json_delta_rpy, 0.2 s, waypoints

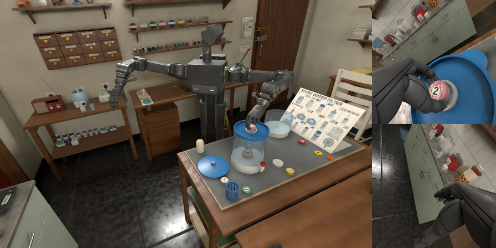R 611 -354 1133, 1 0 -100, 100 0 1, 81, tips 13 -10 103, 18 89 104, 3 90 105, -11 90 102, -24 88 86. L 472 376 1032, 1 -1 -100, -88 48 -1, 36, tips 12 -14 105, 20 -62 106, 5 -63 105, -9 -36 47, -18 -35 43. Base. Camera 1368 412 1570, -78 -36 -52, -39 92 -7

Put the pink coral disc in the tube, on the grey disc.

{"right": {"position": {"x": -0.3, "y": 0.2, "z": 0.1}, "rotation": {"roll": 0.1, "pitch": 0.6, "yaw": -0.1}}, "left": {"position": {"x": -0.1, "y": -0.1, "z": -1.1}, "rotation": {"roll": 0.4, "pitch": 0.6, "yaw": 0.2}, "grip": 0.26, "thumb": {"thumb_x": 1.0, "thumb_y": -5.0, "thumb_z": -1.0}, "index": {"index_x": 0.0, "index_y": 2.0, "index_z": -1.0}, "middle": {"middle_x": 0.0, "middle_y": 3.0, "middle_z": -1.0}, "ring": {"ring_x": 0.7, "ring_y": 1.3, "ring_z": 1.1}, "little": {"little_x": 0.5, "little_y": 0.8, "little_z": 0.8}}, "base": {"forward": -0.7, "left": 0.4, "turn_left": 0.0}}
